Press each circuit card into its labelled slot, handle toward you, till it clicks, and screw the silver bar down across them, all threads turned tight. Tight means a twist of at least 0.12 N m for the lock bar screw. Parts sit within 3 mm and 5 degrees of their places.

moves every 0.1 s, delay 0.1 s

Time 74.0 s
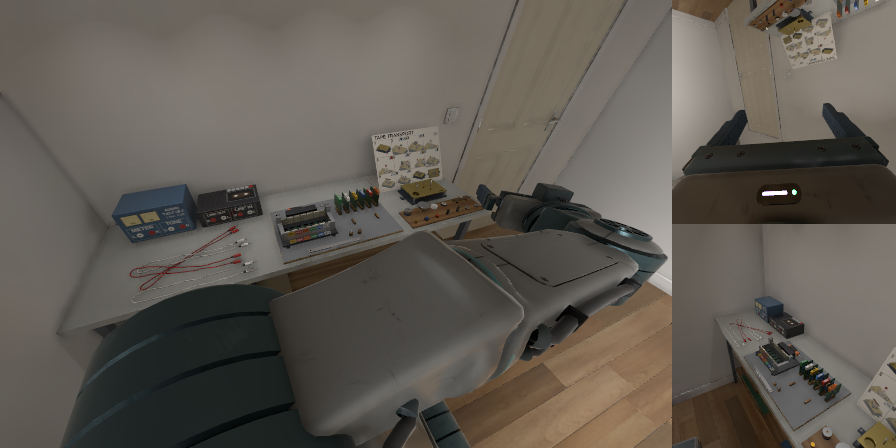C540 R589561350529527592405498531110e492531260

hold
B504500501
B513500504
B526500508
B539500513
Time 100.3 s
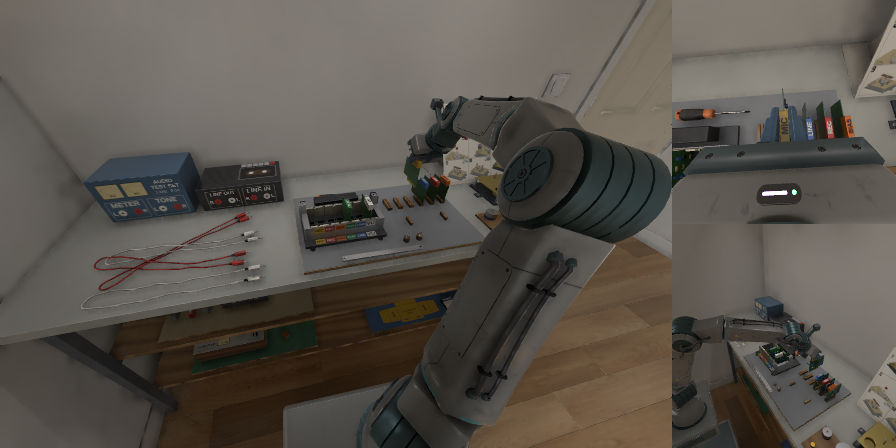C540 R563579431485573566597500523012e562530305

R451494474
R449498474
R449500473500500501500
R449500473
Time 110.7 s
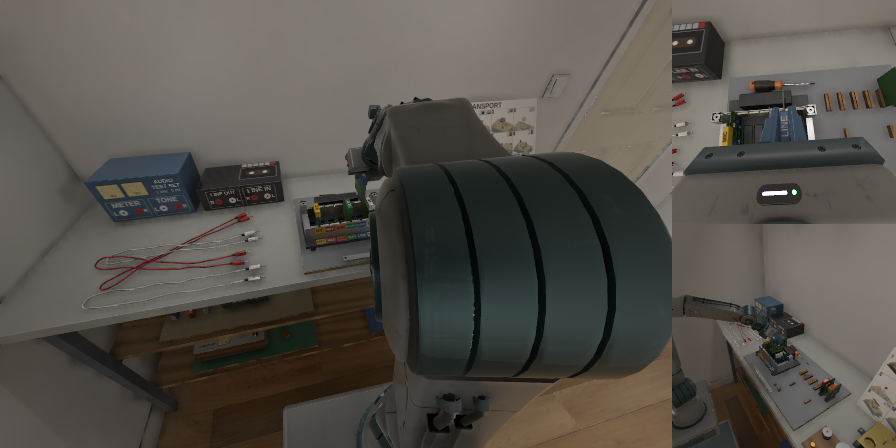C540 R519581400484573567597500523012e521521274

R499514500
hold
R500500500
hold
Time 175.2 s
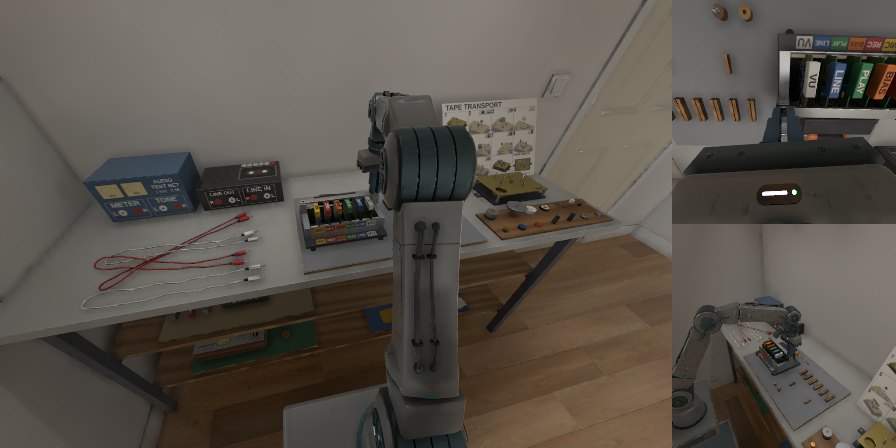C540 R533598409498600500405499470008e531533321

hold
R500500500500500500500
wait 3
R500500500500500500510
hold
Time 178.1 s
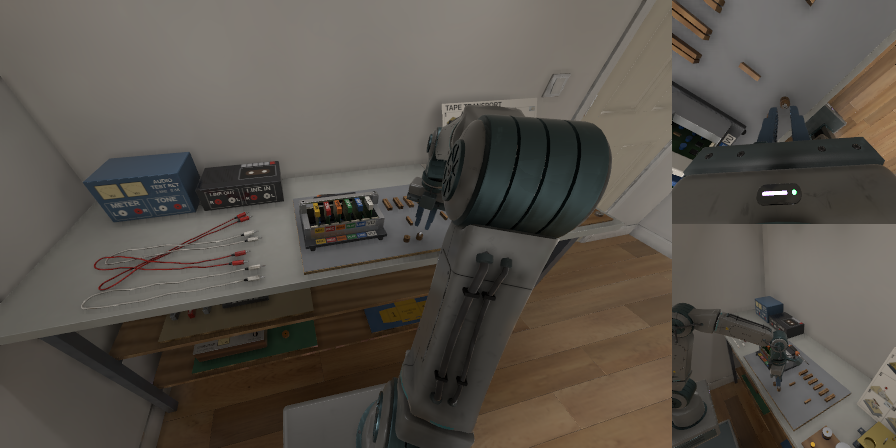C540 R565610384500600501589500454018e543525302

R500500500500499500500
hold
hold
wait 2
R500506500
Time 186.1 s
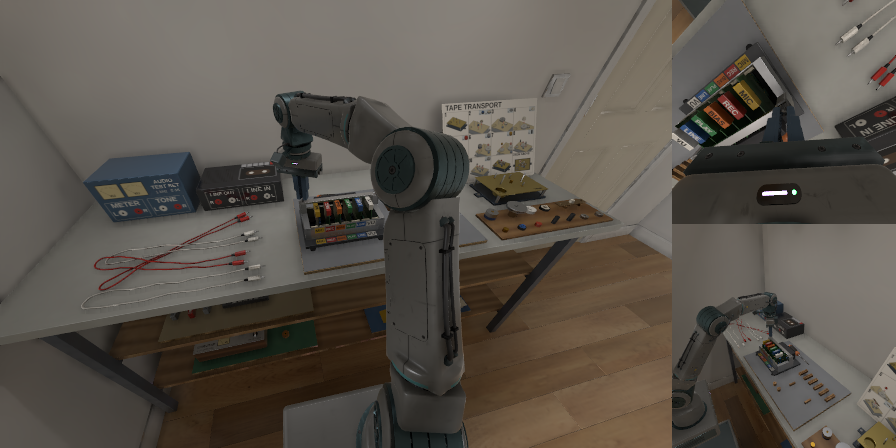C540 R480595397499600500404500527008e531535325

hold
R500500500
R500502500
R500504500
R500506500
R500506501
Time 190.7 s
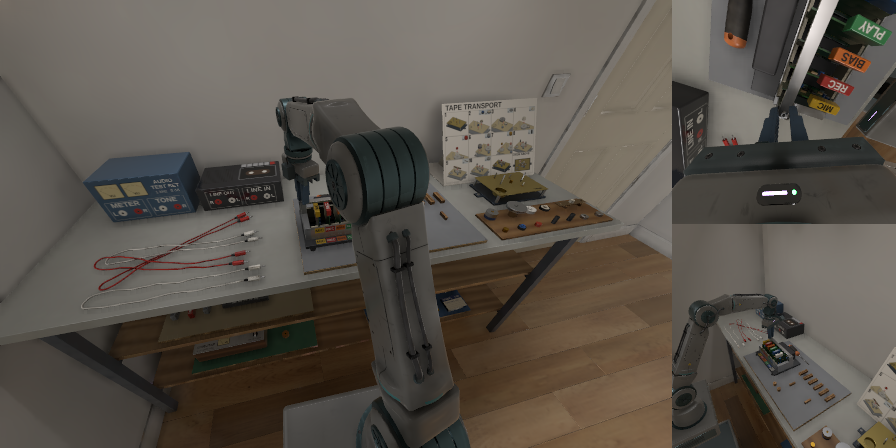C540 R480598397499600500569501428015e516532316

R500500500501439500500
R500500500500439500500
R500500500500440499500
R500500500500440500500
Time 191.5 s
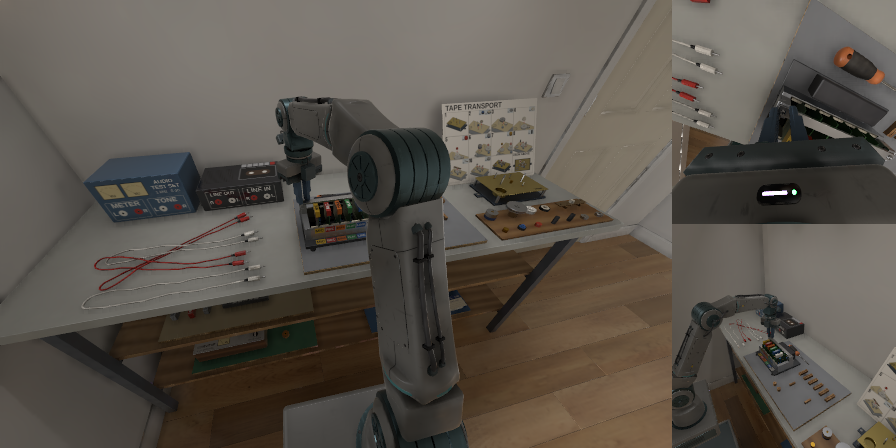C540 R480598397499600499557501582015e523533320

R500500500501439500500
R500500500501440500500
R500500500500440500500
R500500500500440499500
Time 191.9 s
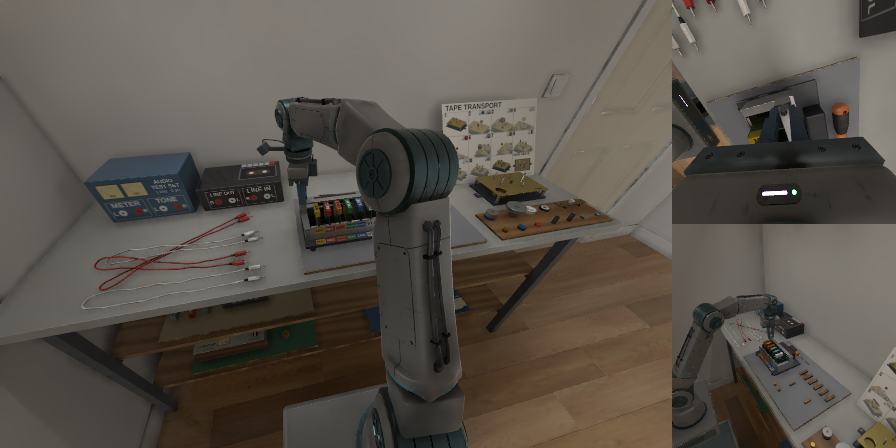C540 R480598397499600500477500597015e526534322

R500500500500440500500
R500500500500440500500
R501500500500439500500
R500500500500447500485
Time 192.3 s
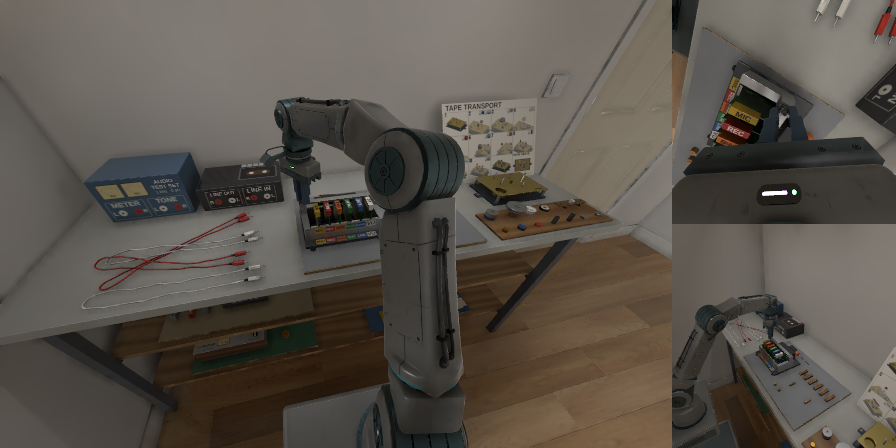C540 R480598397499600500412500548015e530535324

R500500500500486500500
R501501500500529500500
R501500500500555500500
R501500500500561500500
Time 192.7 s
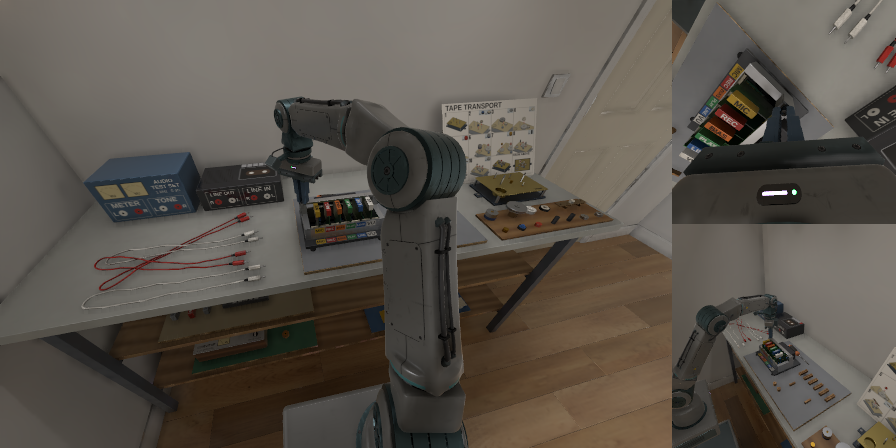C540 R480598397499600500422500562008e529535324

R501500500500561500500
R501500500500560500500
R500500500500560500500
R500500500500561500500
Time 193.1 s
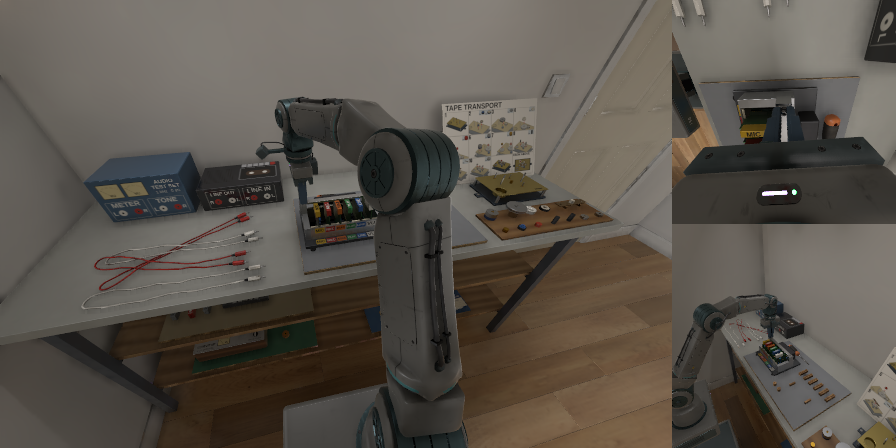C540 R480598397499600500483500599008e526534322

R500500500500561500500
R501500500500561500500
R501500500500560500500
R501500500500560500500
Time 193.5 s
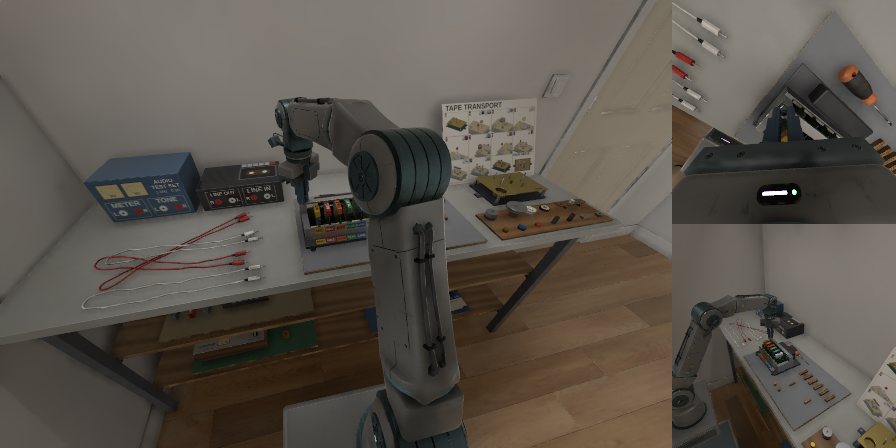C540 R480598397499600500562501578008e523533320

R501499501500560500500
R501499501500561501500
R501499501500561501500
R501499501500561500500
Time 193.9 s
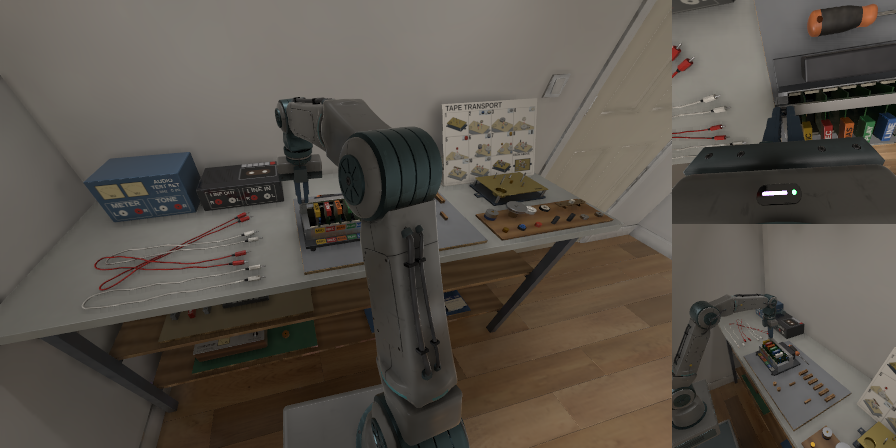C540 R480598397498600500600502507008e520533318

R501499501500560500500
R502499501500560500500
R502499501500560500500
R502499501500561500500
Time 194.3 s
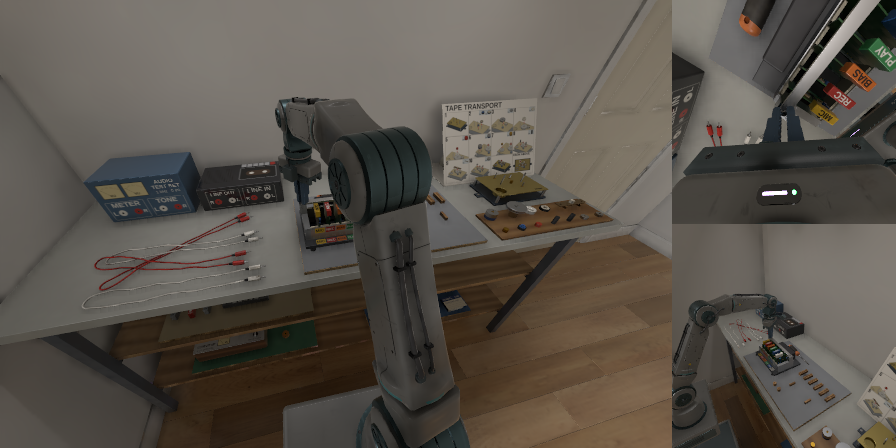C540 R480598397499600500565501424008e516532316

R502499501500561500500
R502499501500561500500
R502499500500560500500
R502499500500560500500
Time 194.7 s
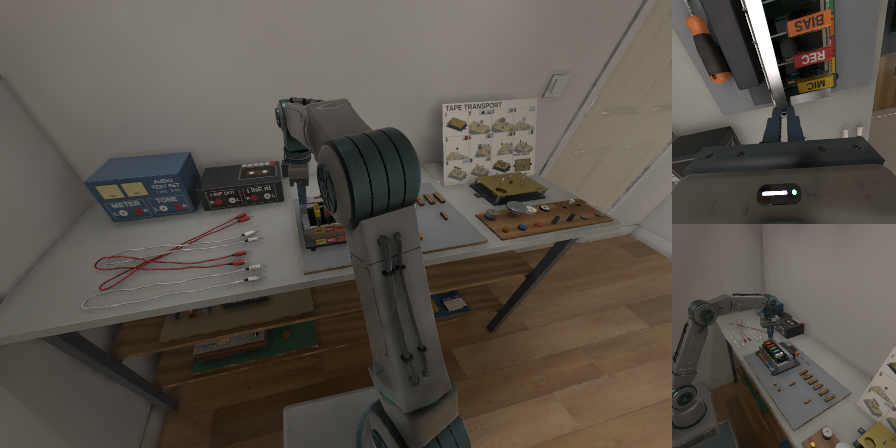C540 R480598397499600501486500401008e513533315

R502499500499561500500
R502499500499557500500
R502499500500537499500
R502499500500516499500
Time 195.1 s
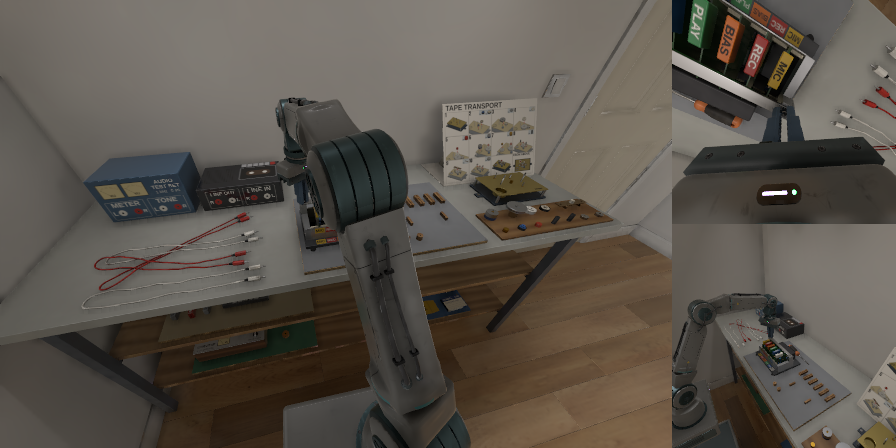C540 R480598397499600500424500435008e510533314

hold
hold
R502499500500476500510
R502499500500453500507e511499503
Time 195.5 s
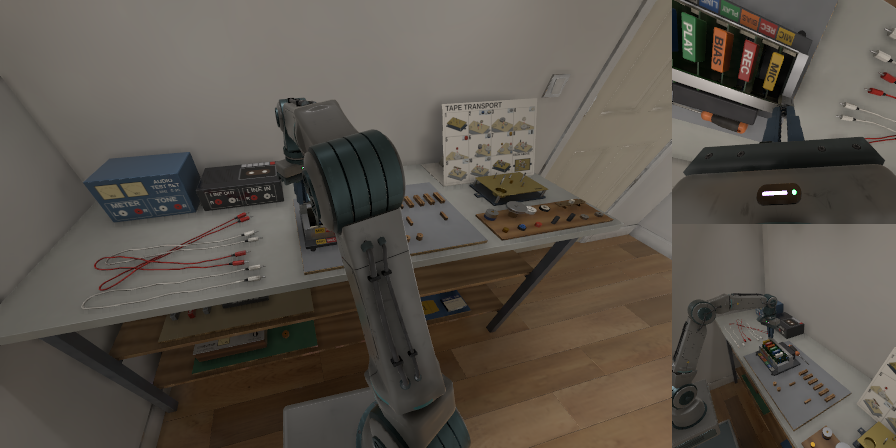C540 R480598397499600500423500436010e509533314

R501499500500440500500
R500500500501440499500
R499500500501440500500
R500500499500439500500
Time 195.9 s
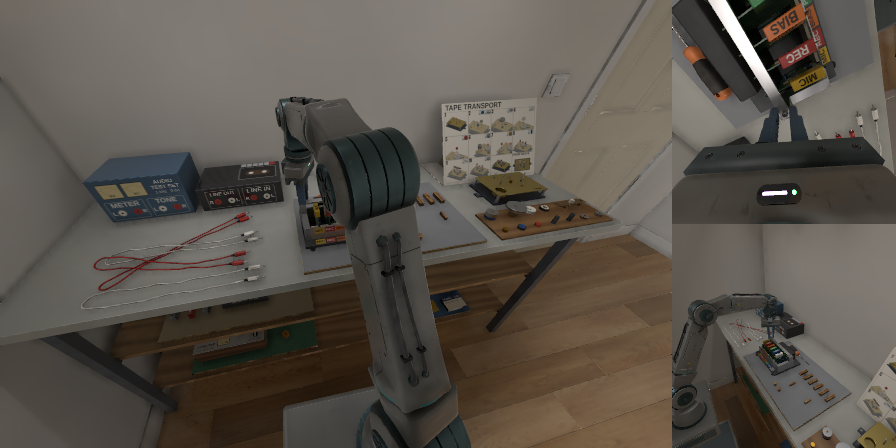C540 R480598397499600501503501400015e514532315

R500500500500439500500
R500500500500440500500
R500500500500440500500
R501500500500440499500
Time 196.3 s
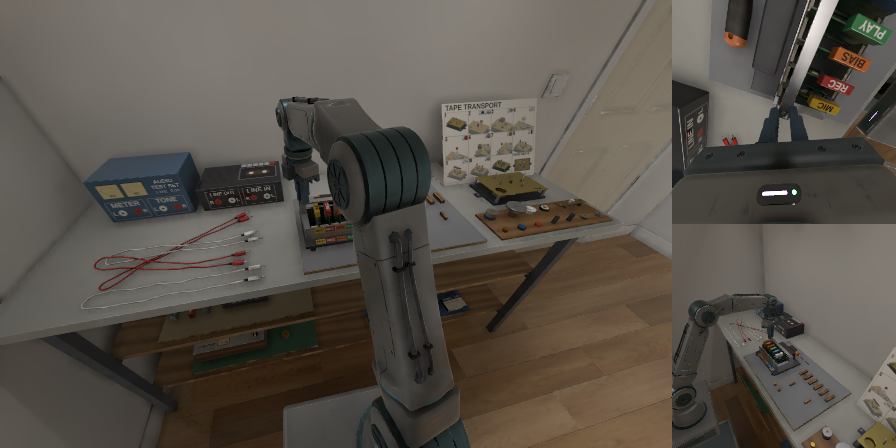C540 R480598397499600500569501428015e516532316

R500500500500439500500
R500500500500439500500
R500500500500440500500
R500500500501440500500
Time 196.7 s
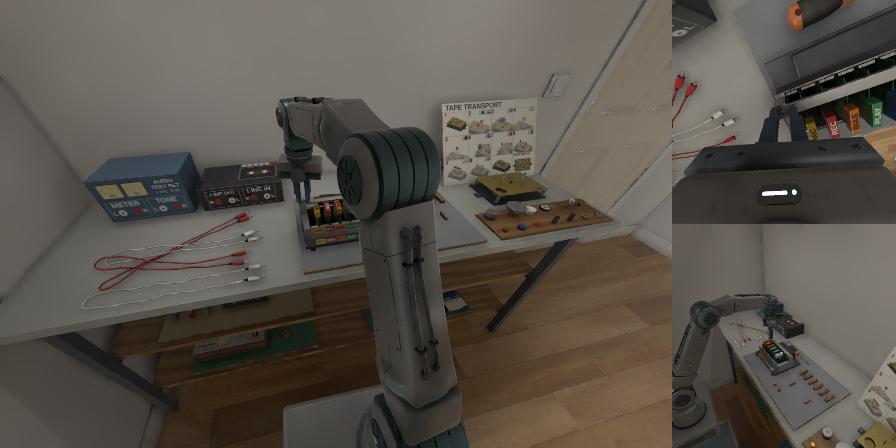C540 R480598397499600500599501513015e520533318

R500500500500440500500
R500500500500440500500
R499500500500440500500
R500500500501439500500
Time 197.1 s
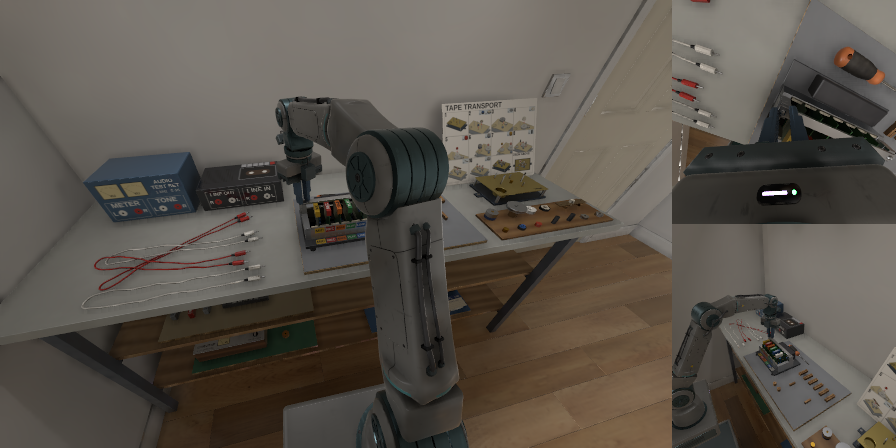C540 R480598397499600500557501582015e523533320

R500500500500439500500
R500500500500440500500
R500500500500440500500
R501500499501440500500
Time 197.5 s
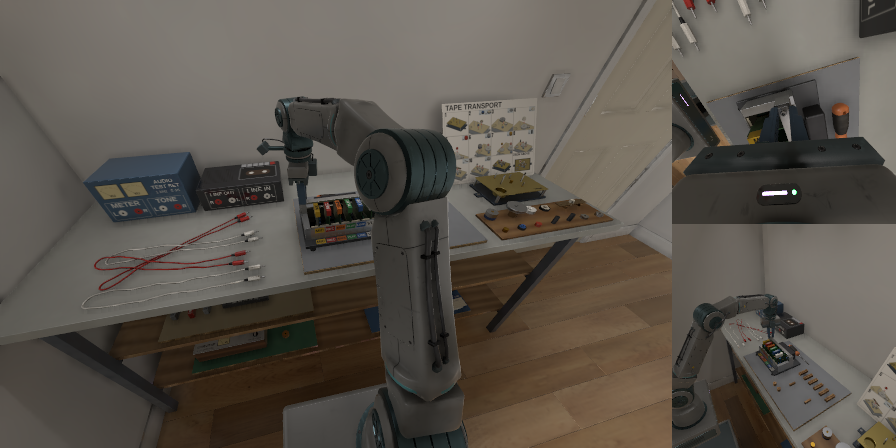C540 R480598397499600499477500597015e526534322

R500501499500440500500e511503507
R500501500500440499500
R500500501500439500500
R500500500500447500485
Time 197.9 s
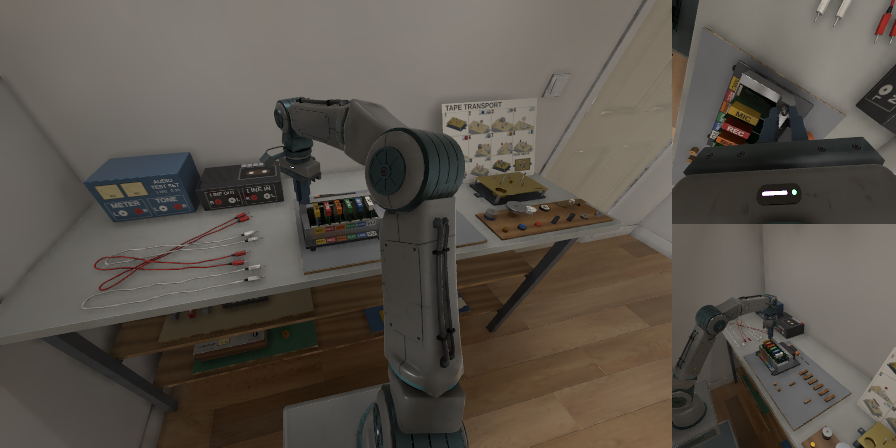C540 R480598397500600500418500557015e529535324

R500500500500486500500
R500500500500529500500
R501500500500555500500
R501500500500561500500
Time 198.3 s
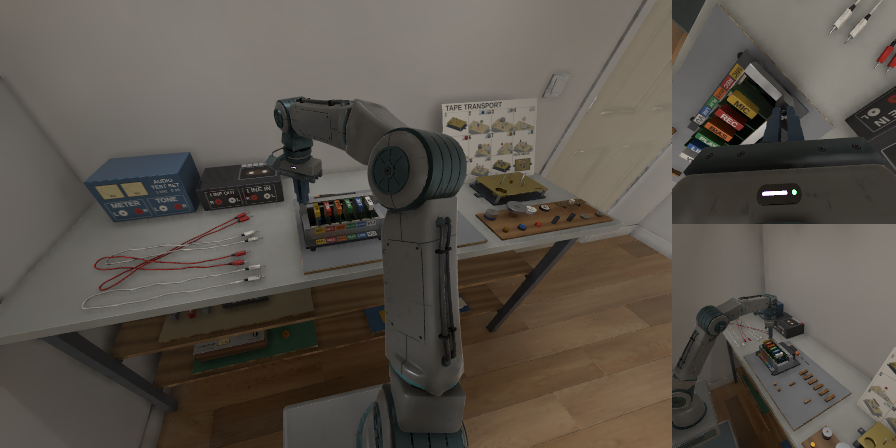C540 R480598397499600500422500562008e529535324

R501500500500561500500
R501500500500561500500
R501500500500560500500
R501500500500560500500
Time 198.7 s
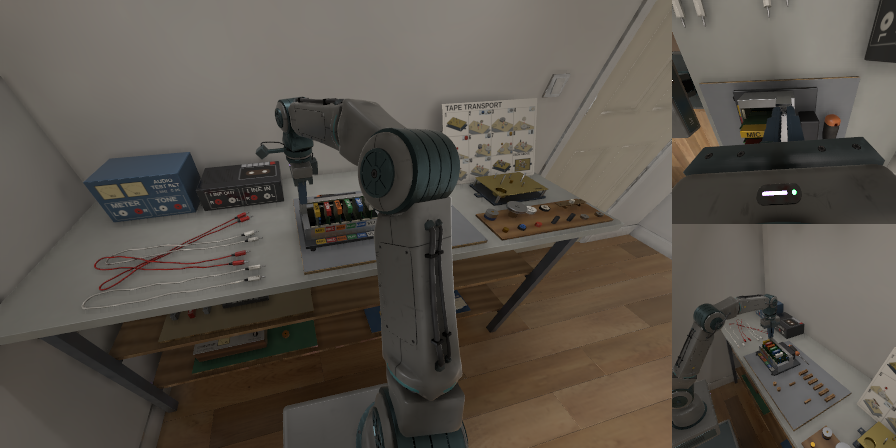C540 R480598397499600500484500599008e526534322

R501500500500561500500
R501500500500561500500
R501499500500560500500
R501499500499560500500
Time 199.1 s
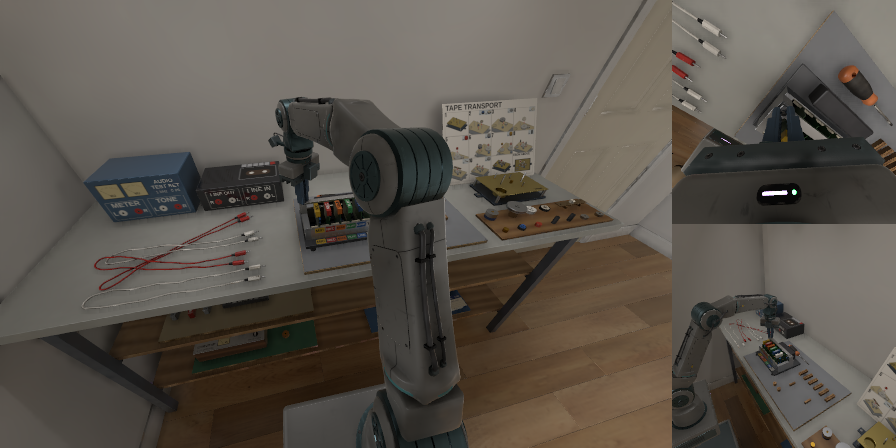C540 R480598397498600500562501578008e523533320

R501499500499561500500
R501499501500561500500
R501499501500560500500
R501499501500560500500
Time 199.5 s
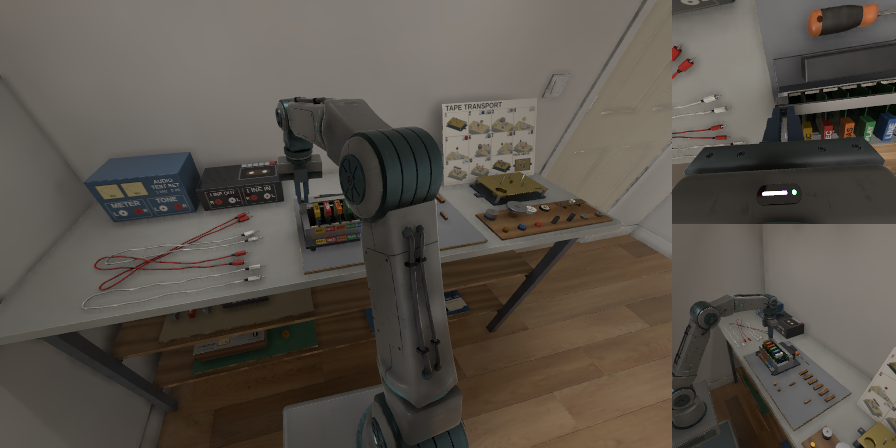C540 R480598397498600500600502496008e519533318

R501499501500561500500
R502499501500561500500
R502499501500560500500
R502499501500560500500
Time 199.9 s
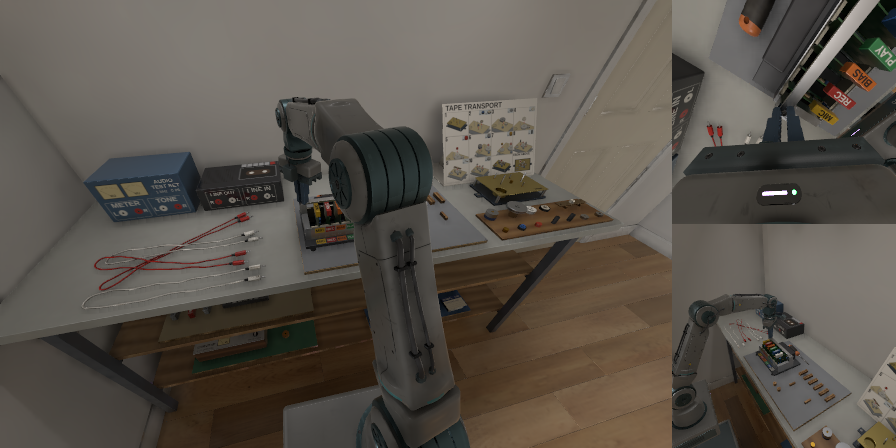C540 R480598397499600500564501424008e516532316

R502499501500561500500
R502499500500561500500
R502499500500561500500
R502499500499560500500
